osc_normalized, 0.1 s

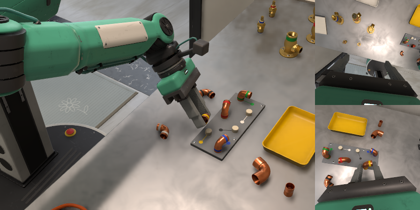R 629 -10 51, 61 -7 -79, 17 -96 23, 31. L 602 374 245, 0 0 -100, 0 -100 0, 110. Camera 904 -583 688, -41 60 -69, 85 52 -5

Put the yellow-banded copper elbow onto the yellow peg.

[0.022, -0.001, -0.007, 0.003, -0.085, -0.073, 0.57, 0.000, 0.000, 0.000, 0.000, 0.000, 0.000, -1.00]
